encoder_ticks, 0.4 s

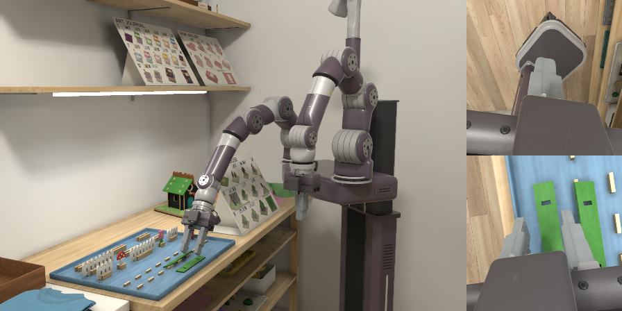R joints -24 47 45 53 78 13 -95, 571 90 55, 40 41 -82, 72 -70 -1, 38. L joints 25 -14 52 109 0 33 3, 300 301 193, 0 0 -100, 48 -88 0, 0. Torso joints 745. Base. Camera 929 1461 550, -34 -93 -14, -94 34 -1
1777,2578,2560,2646,2931,2195,962,38,2335,1893,2635,3292,2053,2419,2086,0,745,0,0,2048

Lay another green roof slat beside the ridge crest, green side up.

1780,2578,2559,2646,2930,2197,962,38,2334,1893,2635,3292,2053,2420,2086,0,745,0,0,2048
